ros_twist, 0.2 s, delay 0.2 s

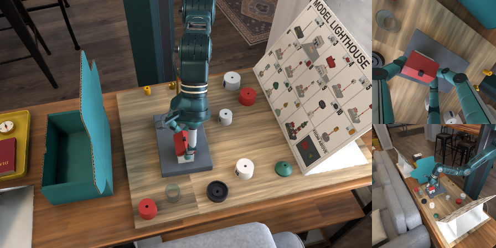R 187 -558 101, -20 4 -98, -46 88 13, 44, tips 0 -69 152, 10 6 154, -9 5 154. Base. Camera 343 -1026 792, -18 57 -80, 96 29 -1

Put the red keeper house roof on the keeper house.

twist: {linear: {x: 0.000, y: -0.001, z: -0.020}, angular: {x: -0.02, y: -0.01, z: 0.00}}
gripper: {position: 0.029}
thumb: {thumb_x: 0.000, thumb_y: 0.000, thumb_z: 0.000}
index: {index_x: 0.000, index_y: 0.000, index_z: 0.000}
middle: {middle_x: 0.000, middle_y: 0.000, middle_z: 0.000}
cmd_vel: {linear: {x: 0.000, y: 0.000}, angular: {z: 0.00}}
